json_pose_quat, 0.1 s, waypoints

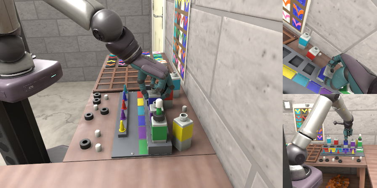R 649 -19 93, 0 2 -100, 93 37 1, 31, tips 16 24 124, 24 69 125, 7 69 125, -10 43 56, -22 41 51. Base. Camera 797 -510 370, -32 82 -47, 94 34 -4
{"arm": {"position": [0.649, -0.019, 0.093], "rotation": [0.004, -0.562, -0.827, -0.011], "gripper": 0.031, "thumb": [0.016, 0.024, 0.124], "index": [0.024, 0.069, 0.125], "middle": [0.007, 0.069, 0.125], "ring": [-0.010, 0.043, 0.056], "little": [-0.022, 0.041, 0.051]}, "base": [0.000, 0.000, 0.000]}

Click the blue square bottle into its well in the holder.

{"arm": {"position": [0.650, -0.019, 0.090], "rotation": [0.004, -0.562, -0.827, -0.010], "gripper": 0.017, "thumb": [0.017, 0.043, 0.119], "index": [0.023, 0.059, 0.123], "middle": [0.006, 0.060, 0.122], "little": [-0.021, 0.040, 0.052]}}
